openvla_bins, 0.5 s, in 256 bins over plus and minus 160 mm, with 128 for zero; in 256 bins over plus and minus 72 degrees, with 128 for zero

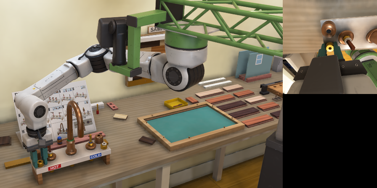R -376 253 1327, -3 91 41, 80 -22 55, 26. Base. Camera 1670, 3 -91 -41

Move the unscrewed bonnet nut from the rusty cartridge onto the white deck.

128 125 127 128 128 128 113 128 128 128
